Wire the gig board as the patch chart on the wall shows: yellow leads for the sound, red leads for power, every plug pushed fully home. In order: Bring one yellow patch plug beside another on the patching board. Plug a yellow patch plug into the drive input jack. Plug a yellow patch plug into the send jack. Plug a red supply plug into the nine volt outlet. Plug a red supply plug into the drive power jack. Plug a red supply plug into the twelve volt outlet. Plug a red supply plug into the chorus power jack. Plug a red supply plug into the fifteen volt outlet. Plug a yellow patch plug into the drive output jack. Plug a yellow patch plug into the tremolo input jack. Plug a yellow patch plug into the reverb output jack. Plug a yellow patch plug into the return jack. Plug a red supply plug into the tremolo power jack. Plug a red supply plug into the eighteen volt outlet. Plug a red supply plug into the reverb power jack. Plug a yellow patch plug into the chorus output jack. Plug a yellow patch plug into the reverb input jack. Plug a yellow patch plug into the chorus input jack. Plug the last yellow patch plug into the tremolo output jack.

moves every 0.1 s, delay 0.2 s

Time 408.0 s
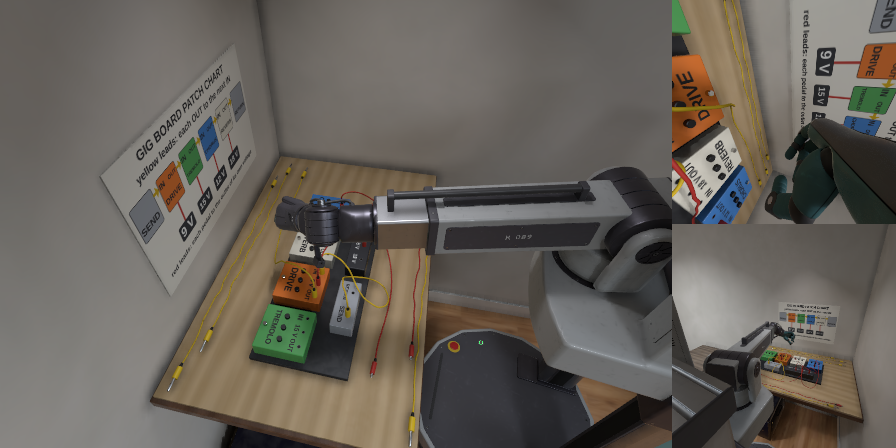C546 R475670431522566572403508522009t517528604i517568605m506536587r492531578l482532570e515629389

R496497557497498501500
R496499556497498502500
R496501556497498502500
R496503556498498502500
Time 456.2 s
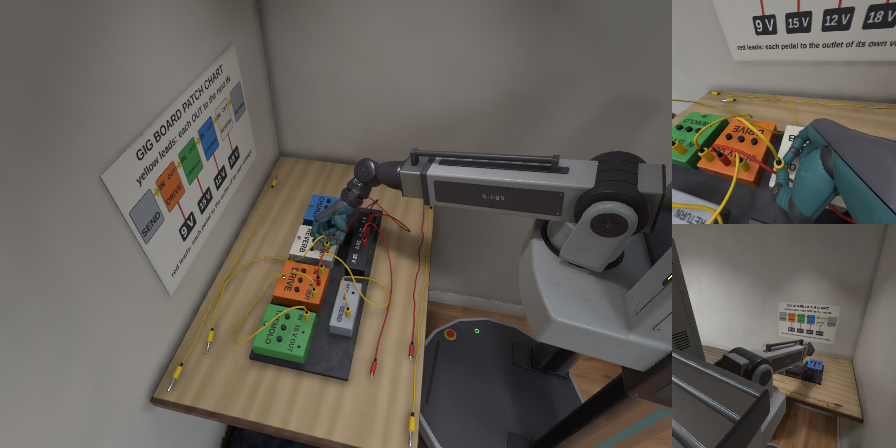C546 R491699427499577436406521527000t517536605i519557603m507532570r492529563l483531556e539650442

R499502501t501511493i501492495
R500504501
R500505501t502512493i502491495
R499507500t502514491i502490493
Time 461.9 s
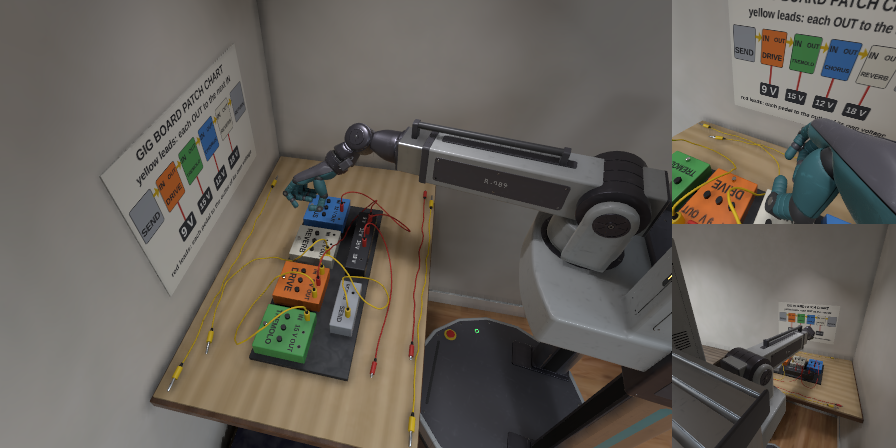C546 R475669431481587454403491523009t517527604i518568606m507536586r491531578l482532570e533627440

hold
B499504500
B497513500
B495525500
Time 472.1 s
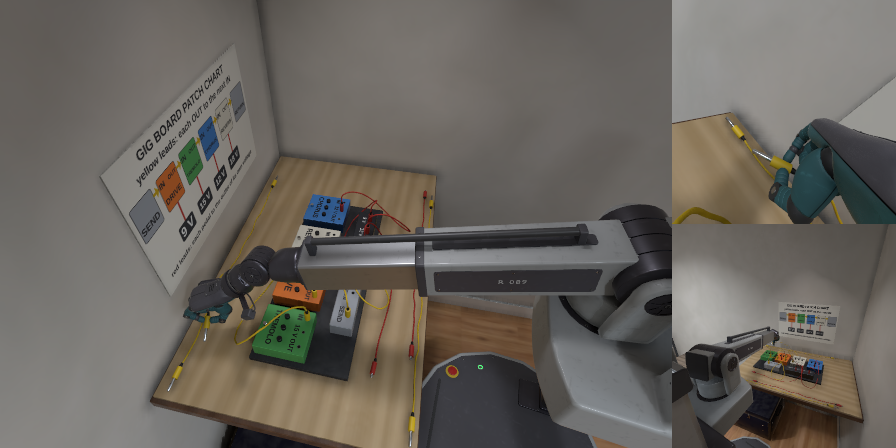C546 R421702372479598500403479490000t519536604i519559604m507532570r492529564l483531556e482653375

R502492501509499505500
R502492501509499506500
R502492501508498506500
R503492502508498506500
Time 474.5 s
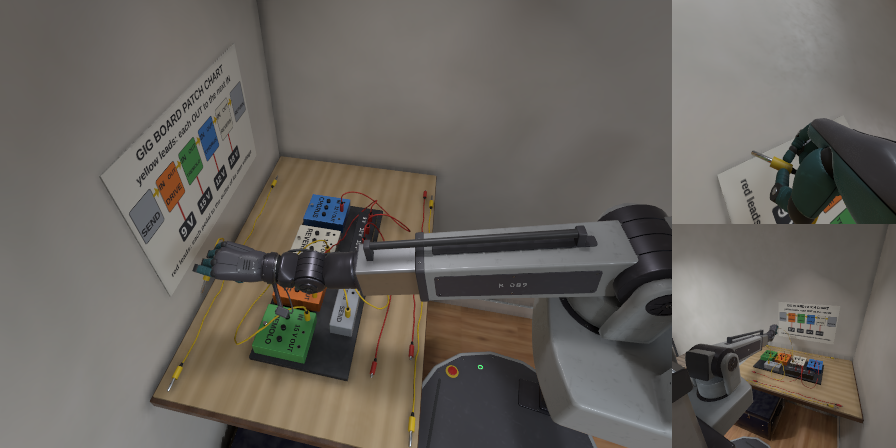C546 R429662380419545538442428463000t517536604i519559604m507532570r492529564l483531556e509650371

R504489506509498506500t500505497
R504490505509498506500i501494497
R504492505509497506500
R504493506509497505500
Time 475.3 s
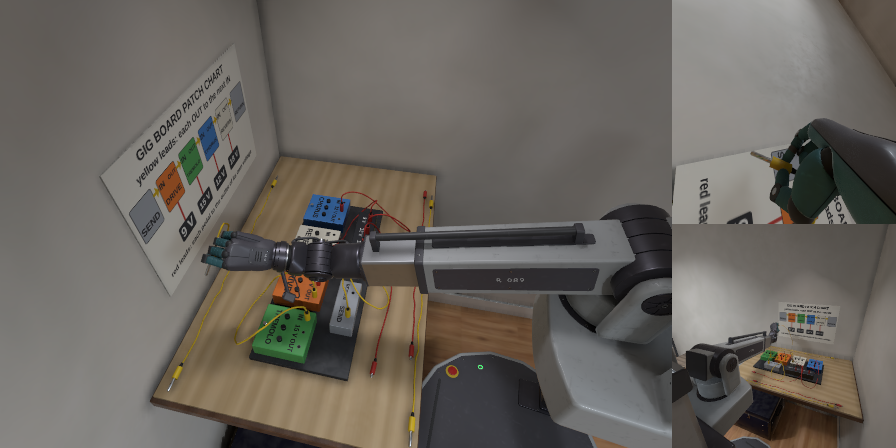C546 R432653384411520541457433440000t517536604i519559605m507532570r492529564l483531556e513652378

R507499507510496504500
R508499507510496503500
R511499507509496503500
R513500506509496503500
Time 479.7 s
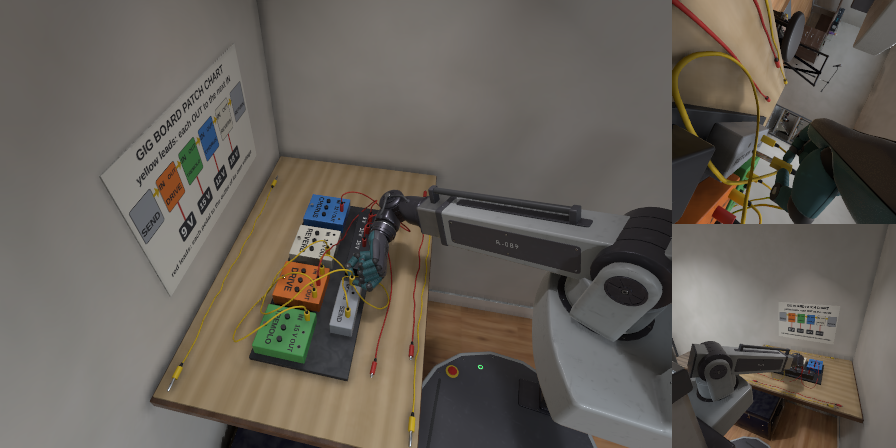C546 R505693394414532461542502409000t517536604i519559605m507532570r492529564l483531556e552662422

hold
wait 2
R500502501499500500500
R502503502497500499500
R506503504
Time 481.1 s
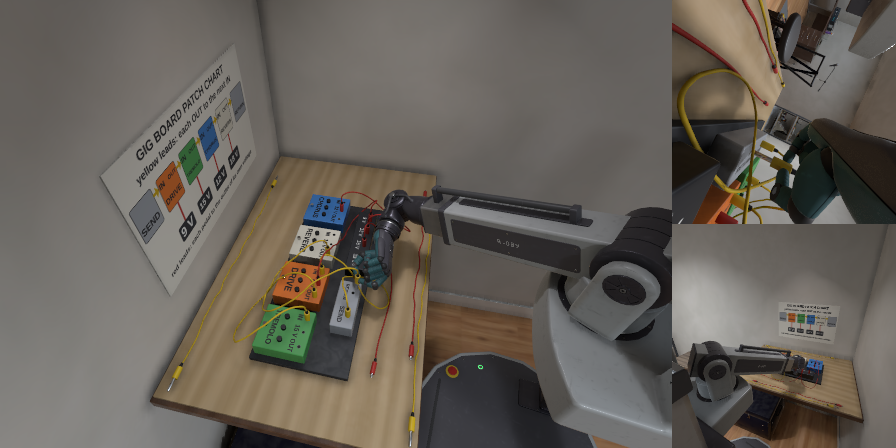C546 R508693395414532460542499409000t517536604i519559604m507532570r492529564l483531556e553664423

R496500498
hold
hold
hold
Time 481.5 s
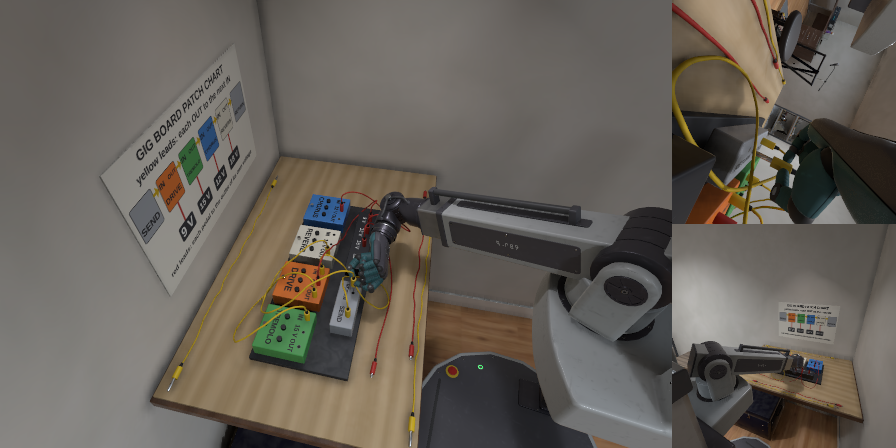C546 R506693393414532460542499409000t517536604i519559604m507532570r492529564l483531556e552664422

hold
R500500500499500501500
R500501500498500501500
R499503500
R499504501
R499505501
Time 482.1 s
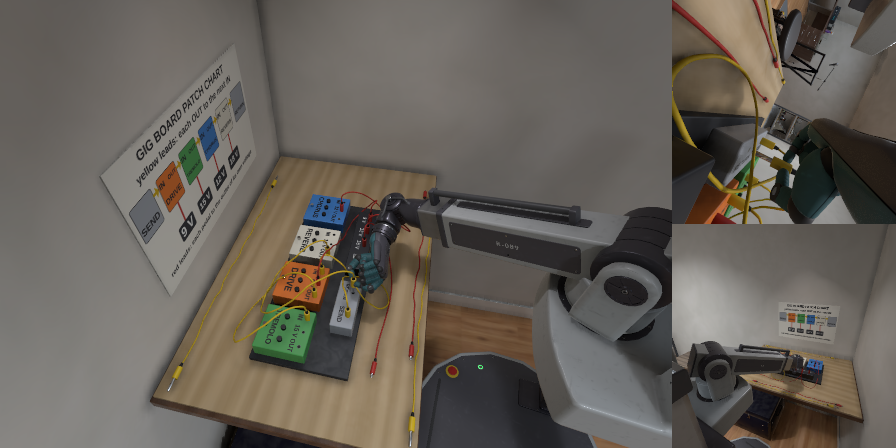C546 R506694393414530460542498409000t517536604i519559604m507532570r492529564l483531556e552665422

R499505501
R499505500
R500504500
hold
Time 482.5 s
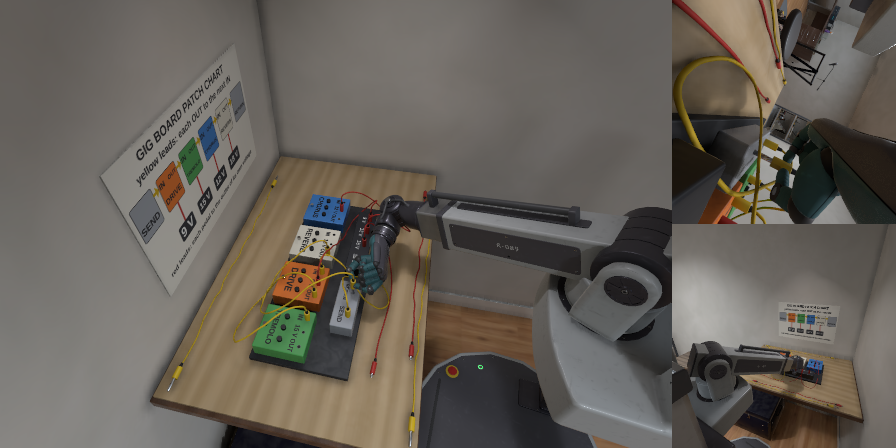C546 R506696393414530460542498409000t517536604i519559604m507532570r492529564l483531556e552667423

R499501501
hold
hold
Ri501494497
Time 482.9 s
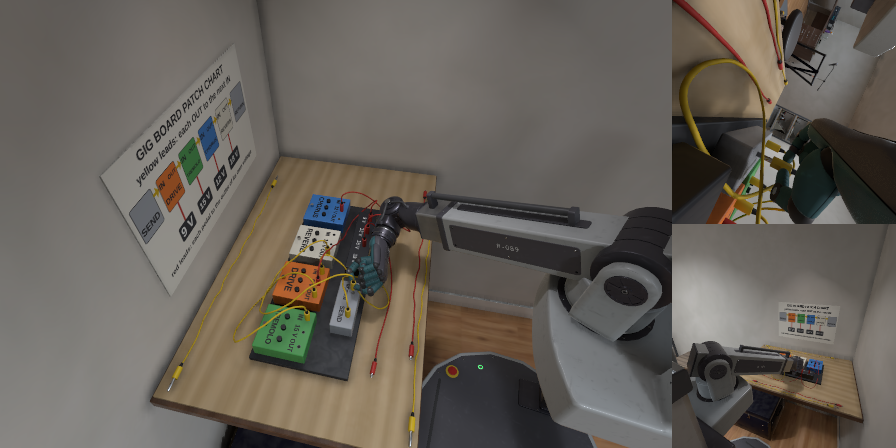C546 R506696393414530460542498409000t517536604i519559604m507532570r492529564l483531556e552667423

R500501500t501508495i502492495r500500499
R500503501i502491495
R499505501t501509495
R499506501i501491495
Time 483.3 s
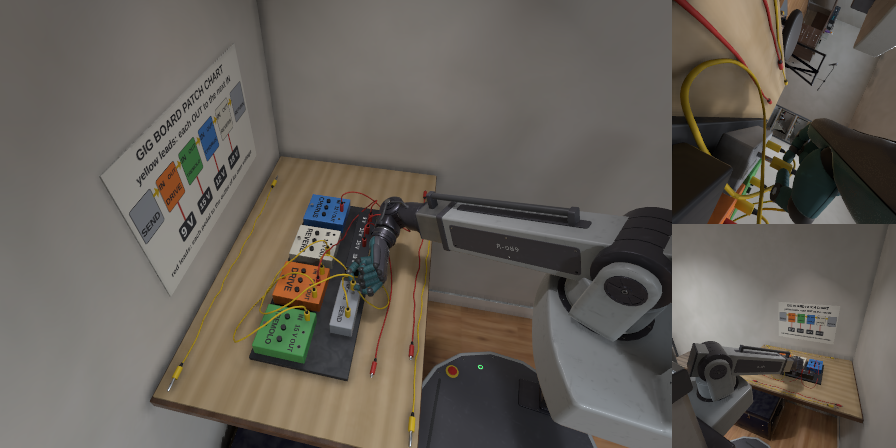C546 R506697393414530460542498409000t517536604i520559604m507532570r492529564l483531556e552668423

R499507500t501511494i501489494
R499507501t502513493i502488493
R499507501t503515491i503486491
R499507501t503516490i503485490
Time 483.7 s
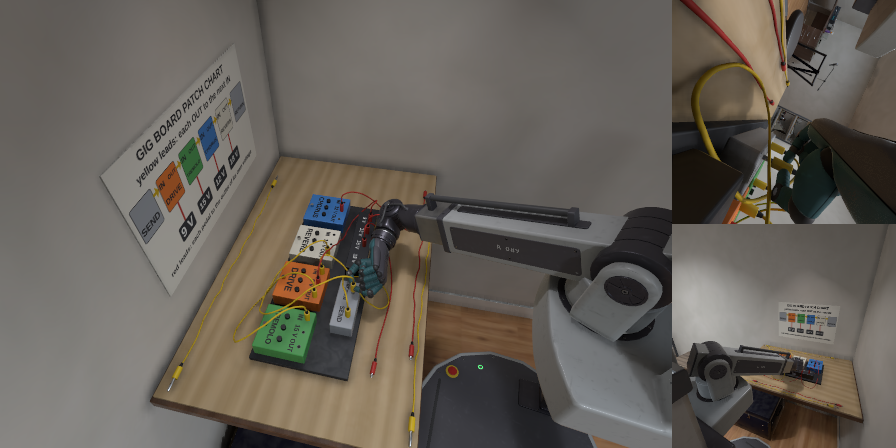C546 R506699393414530459542498409000t516536604i519558604m507532570r492529564l483531556e552670423

R499508500t504518488i504484488
R498509500t504519487i503483488
R498509501i503484489
R499509501
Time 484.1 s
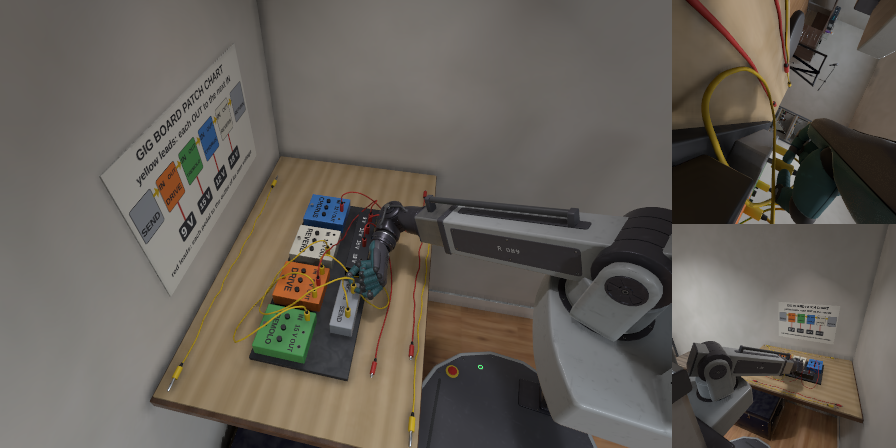C546 R506701393414530459542498409000t516536604i519557602m507532570r492529564l483531556e552671423

R499509501
R499509501
R498508500
R499500501500500500500
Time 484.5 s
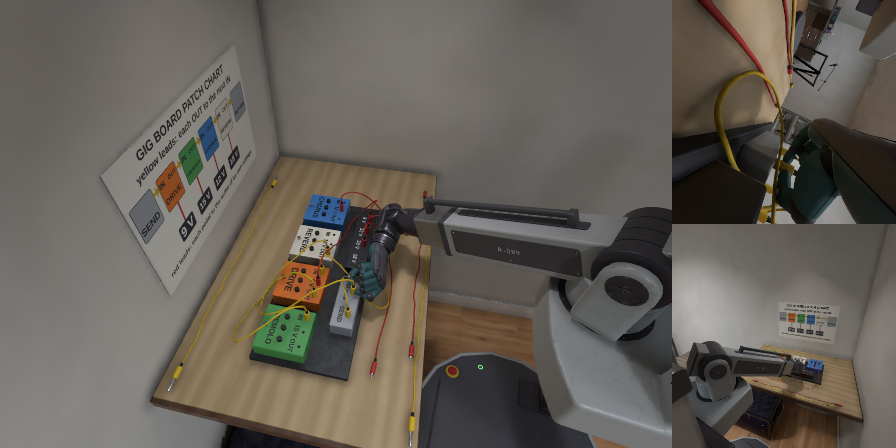C546 R506703393414530459542498409000t514537604i519557603m507532570r492529564l483531556e552673423

hold
hold
hold
hold
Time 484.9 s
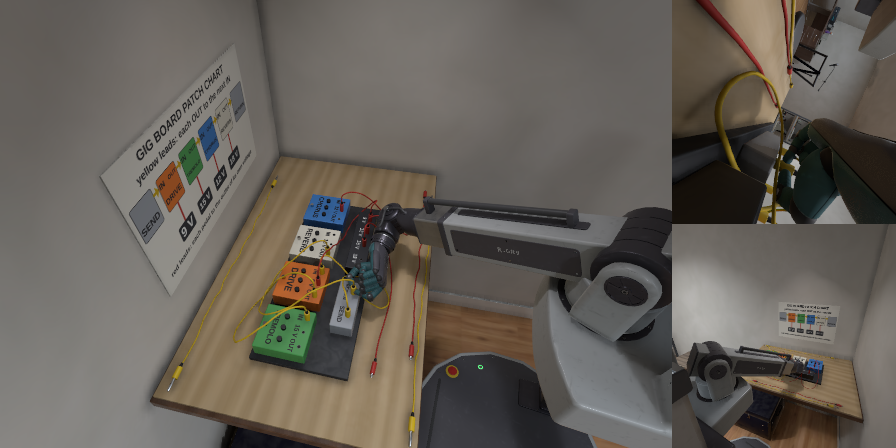C546 R506703393414530459542498409000t515537604i520557603m507532570r492529564l483531556e552673423

R499500500
R499499500
hold
Rt504516490i502487492
Rt503511493i501491495m500500499r499500498l501500499
Rt503509494i501492496l501500500
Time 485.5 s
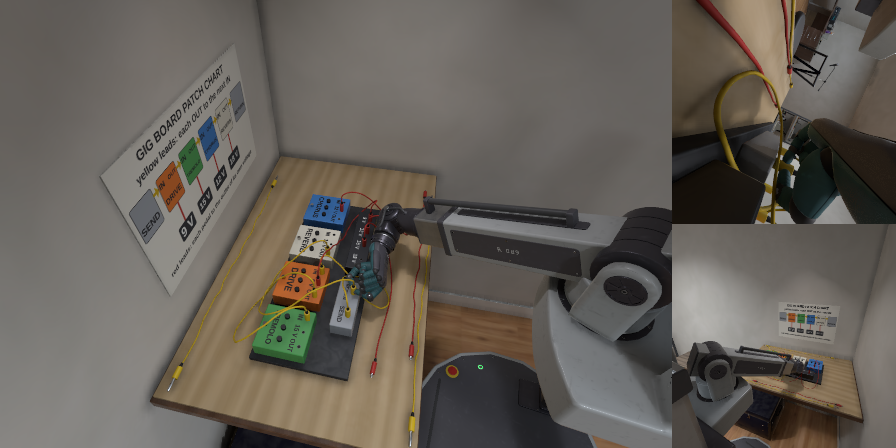C546 R506703393414530459542498409000t515537605i520557603m507532570r492529564l483531556e552672423

Rr500500499l500500501
Rt503505498i501496498m500500503r500500503l500500502
Rt502498499i499504501m500502510r499501510l500500508
Rt501493500i498509502m500503512r499501508l500501509
Rt501492499i498510502m500503512l500502512
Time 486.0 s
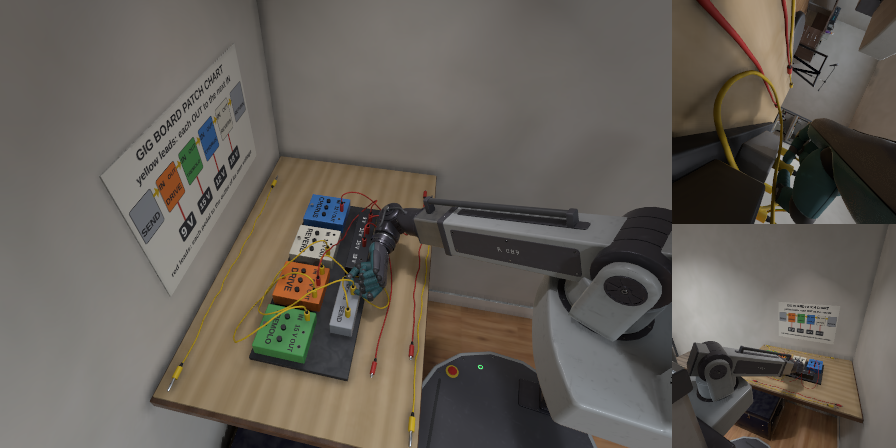C546 R506702393414530459542498409000t516536605i519558603m507532571r492529565l483531557e552672423

Rt501492500i499508501m500502506r500501503
Rt501497499i500503500r500501503
Rm499501503r500501503
Rr500501503
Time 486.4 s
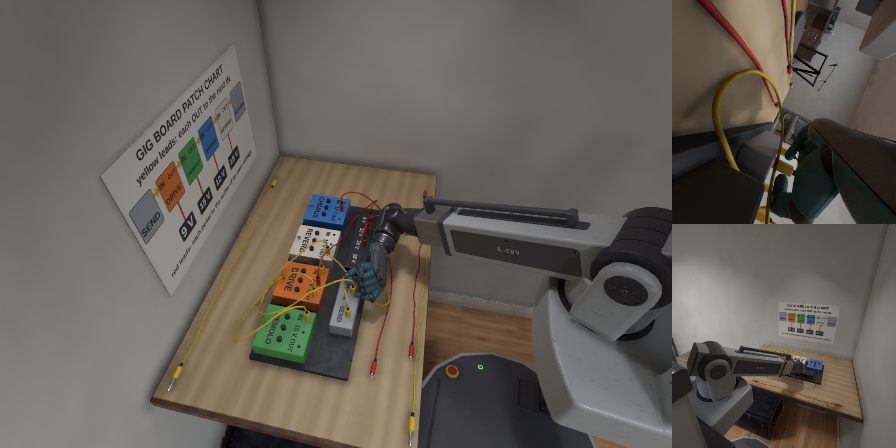C546 R506702393414530459542498409009t517527604i518568605m507535584r491530575l482532568e552672423

Rl500500502
hold
hold
R506497504501500500500r500500499
R512492507503500500500t500503499i500497499m500500499r500499498l501500499
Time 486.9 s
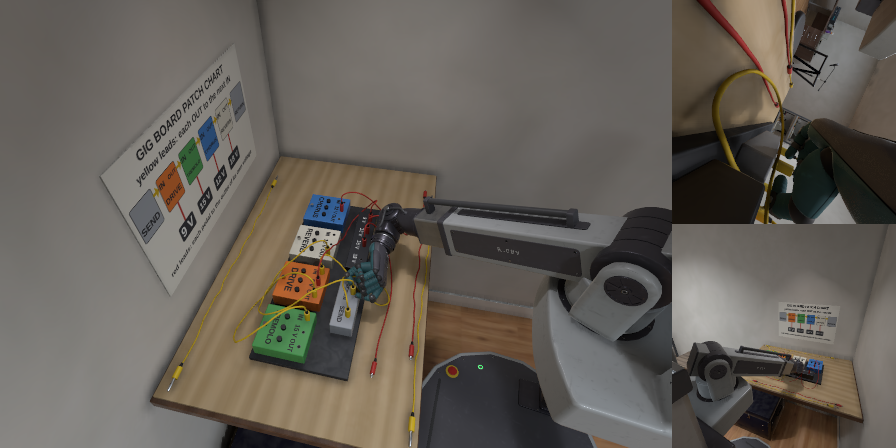C546 R506702393414530459542498409010t518527604i518568605m506536586r491532579l482532571e552672423

R514483514503501500500t500501500i500499500m500500501r500500499l501500500
R511474520503503499500t500502500i500498500
R506464524502505498500t500504499i500496498m500499498r500499497l501500498
R500458525501506498500t500500501i500500501m500501500r499500500l500501501
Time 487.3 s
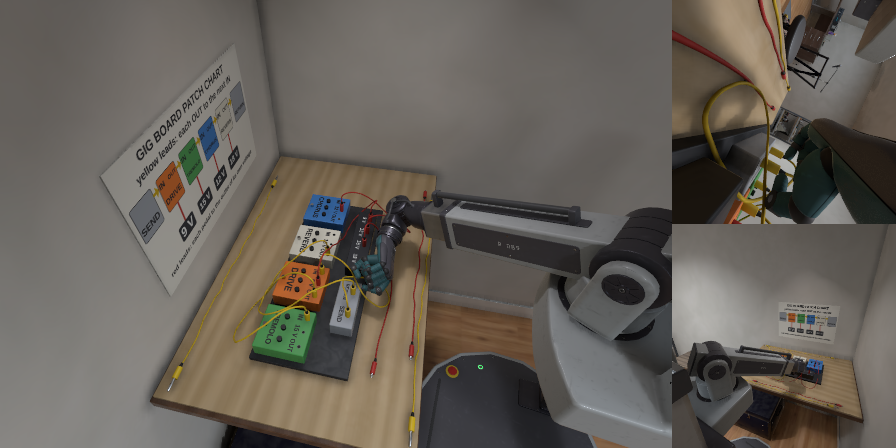C546 R511696399413532462540501408007t518529603i518567605m506536586r492532578l482532570e557665426

R493456524499506498500i500501501
R487457521496507499500m500501502r500500501
R483461516495507499500
R482468512495506499500t500499500
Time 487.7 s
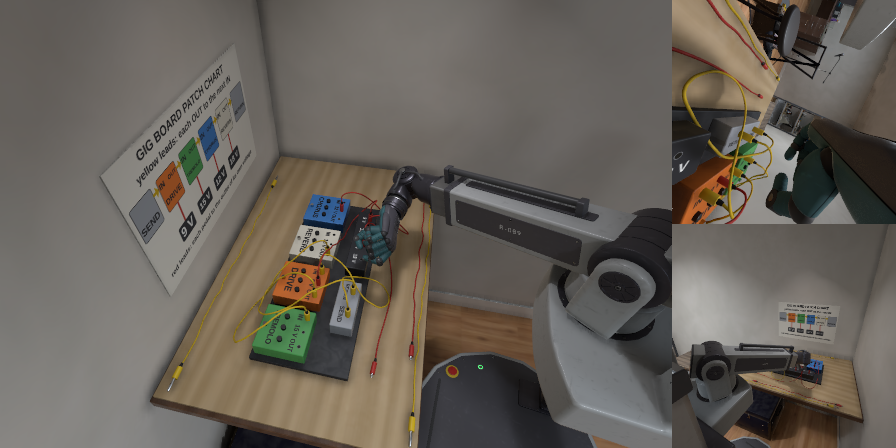C546 R509678409411535470532499405007t518529604i518567605m506536586r491532578l481532570e558650431

R488481506
R494493503498502501500
R498499501
hold
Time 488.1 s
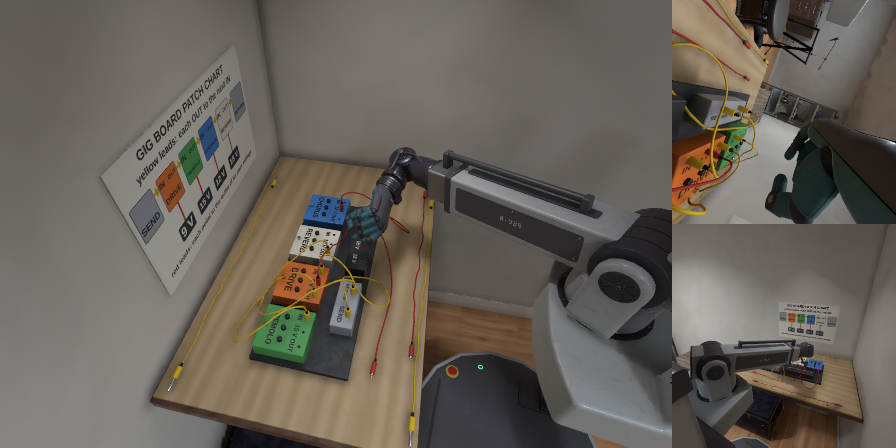C546 R504669412410535473527495404008t518529604i518567605m506536587r491531578l482533571e556643433

hold
B499499500
B497495500
B493488500
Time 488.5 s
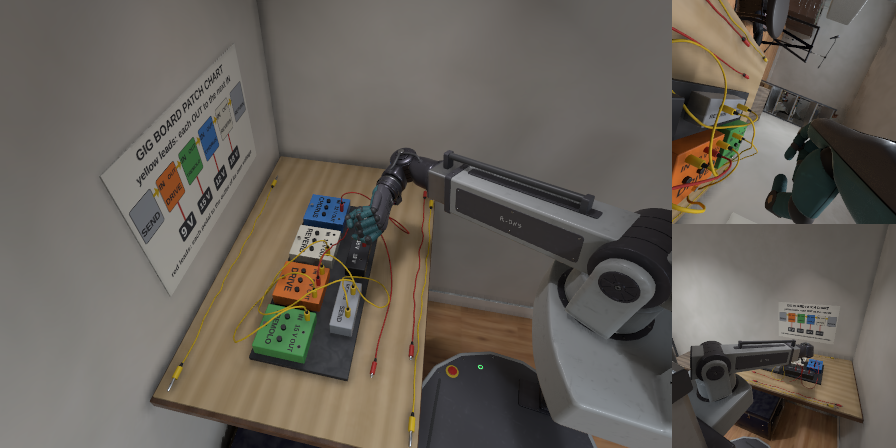C546 R504669412410534473526495404008t518529604i518567605m506536587r491531578l482533571e556644433

B488480500
R501500502 B483473499
B479467499
B476462499
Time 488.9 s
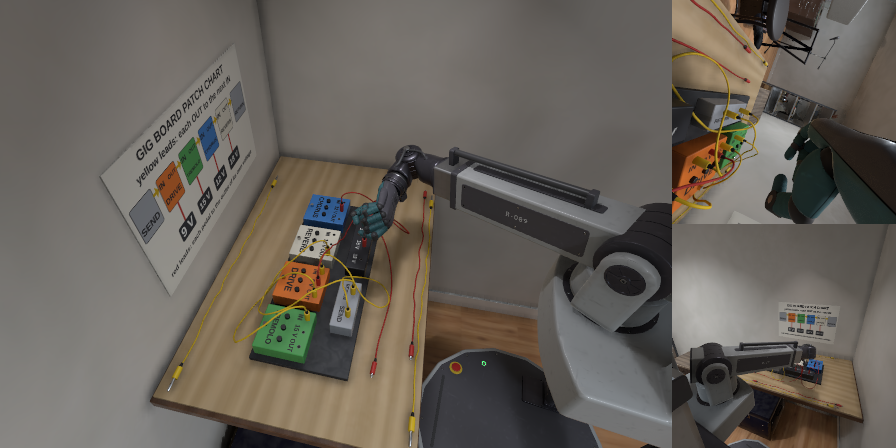C546 R511669418410534474526495404008t518529604i518567605m506536587r491531578l482533571e563644439

B473457500
B471453500
B469451499
B468450499
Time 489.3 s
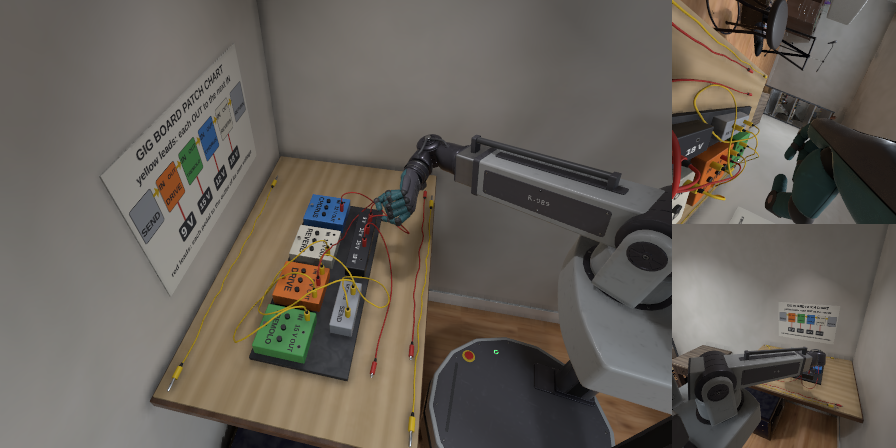C546 R528669431410534474526495404008t518529604i518567605m506536587r491531578l482533571e580644452

B468450499
B469451499
B471453499
B473456499
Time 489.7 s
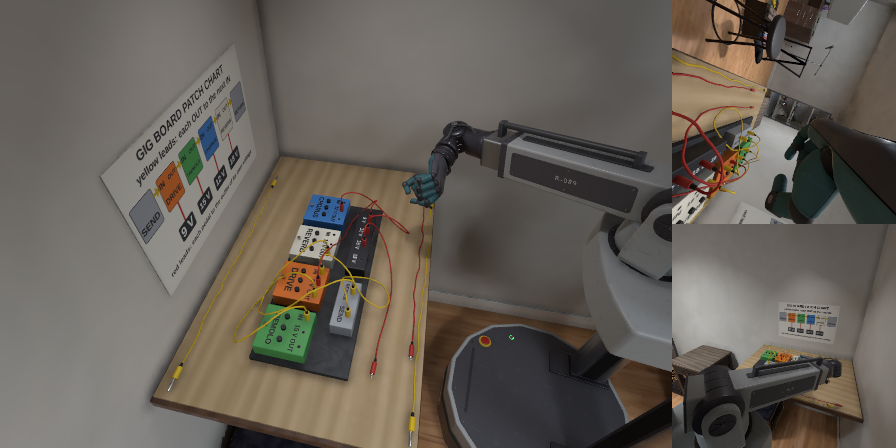C546 R547669447410534474526495404008t518529604i518567605m506536587r491531578l482533571e599644468

B475460500
B478465500
B483472500
B487479499
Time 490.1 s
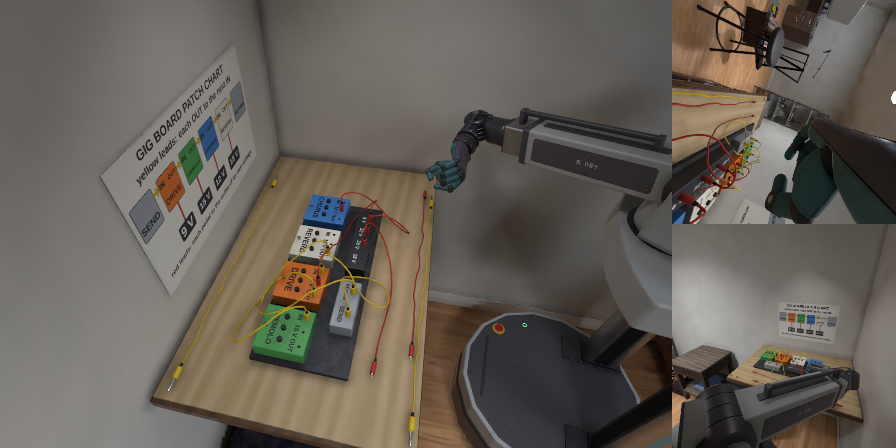C546 R563669460410534474526494403008t518529604i518567605m506536587r491531578l482533571e615644481

B492487499
B496494500
hold
hold
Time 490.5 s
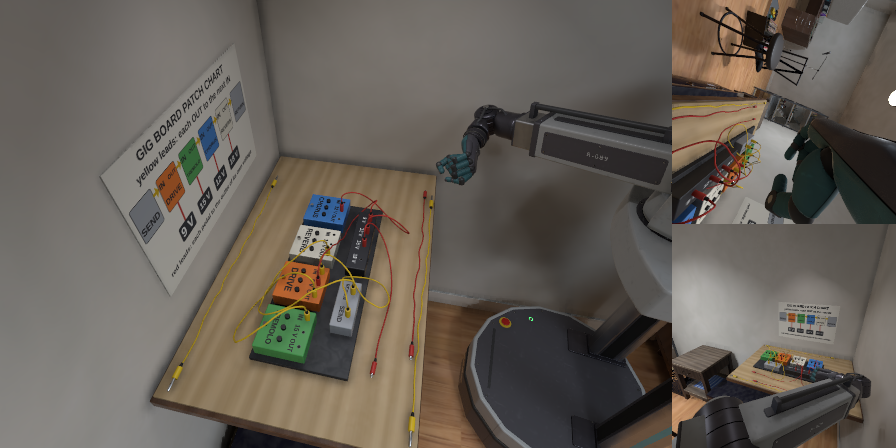C546 R569669465410534474525494403008t518529604i518567605m506536587r491531578l482533571e621644486

hold
hold
hold
R479500491501495500500
R460501481500491501500
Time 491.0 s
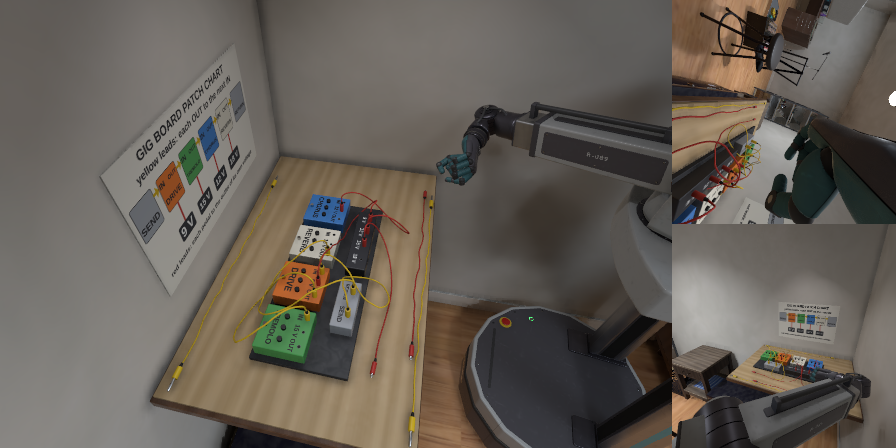C546 R569669465410534474525495403008t518529604i518567605m506536587r491531578l482533571e621644485

R454502477497495501500
R461502478494501501500
R473501483493505501500
R482501488492507500500
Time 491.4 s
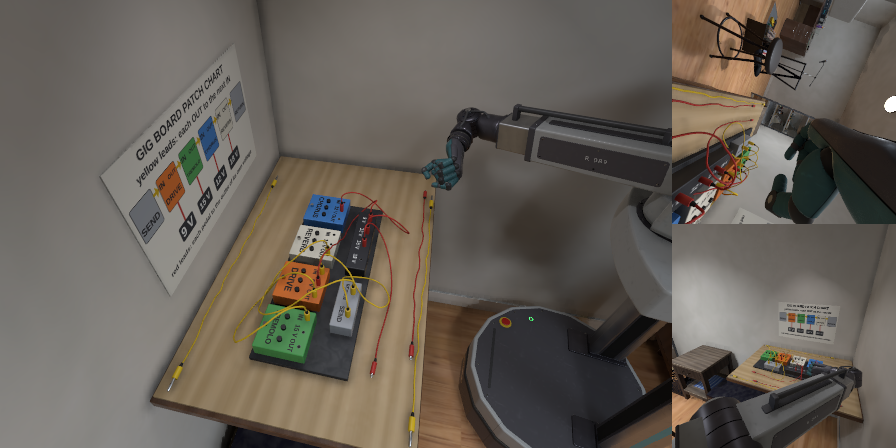C546 R554669457411533467532493406008t518529604i518567605m506536587r491531578l482533571e604646481

R487501490492508500500
R488500490493508500500
R488500490493508500500
R488501490492507499500
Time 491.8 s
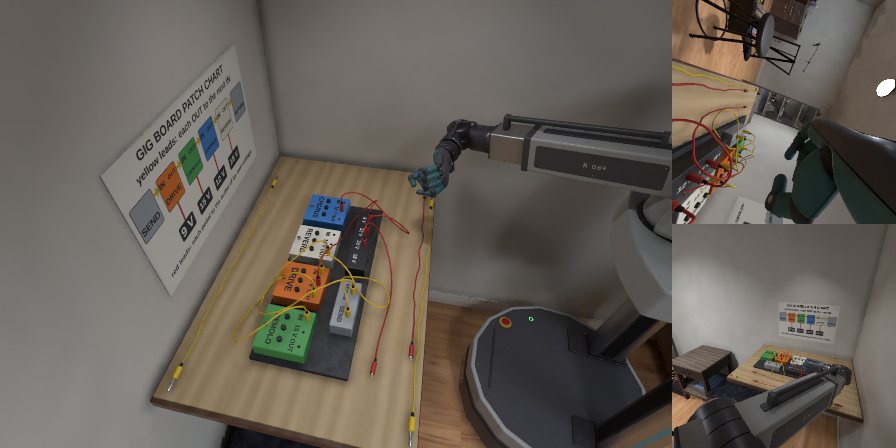C546 R546670451409530473523482404008t518529604i518567605m506536587r491531578l482533571e603649476

R488501490492507499500
R488501489492507499500
R489501489492507499500
R489501489492506499500
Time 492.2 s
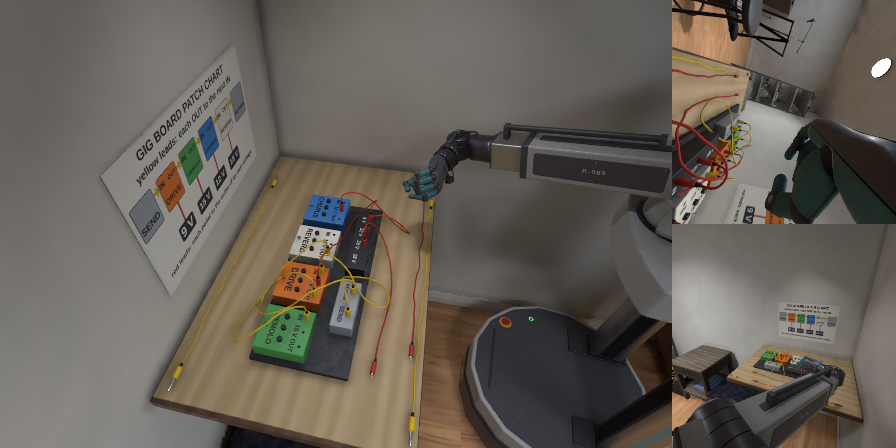C546 R541670447406529479512472405008t518529604i518567605m506536587r491531578l482533571e602653469

R489501490492506499500
R489501489492506498500
R490501489491506498500
R490501489491505498500
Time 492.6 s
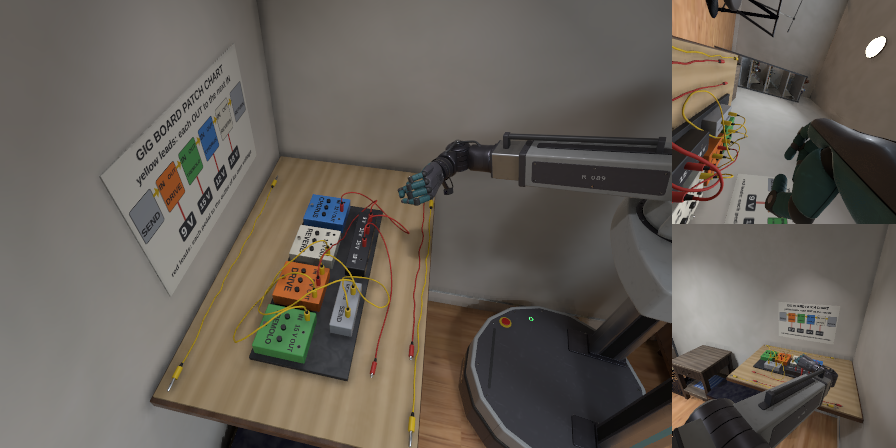C546 R537670442405529485503460408008t518529604i518567605m506536587r491531578l482533571e601655463

R490501488492505498500
R490500488492506497500
R490500488492506497500
R490501489491505497500
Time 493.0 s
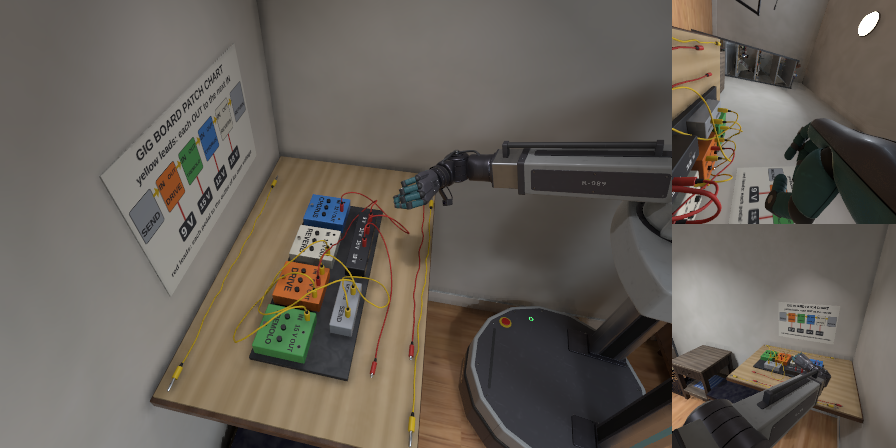C546 R532671437405531489494450414008t518529604i518567605m506536587r491531578l482533571e600657456

R491502489491505497500
R491501488491505497500
R491500488492504497500
R491501488492504497500
